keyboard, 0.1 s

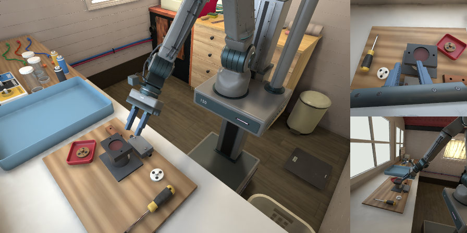R -138 460 446, -41 71 -58, -81 0 58, 34. Camera 616, 0 67 74, 100 0 0

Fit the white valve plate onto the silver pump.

> d14 f13 s15 q1
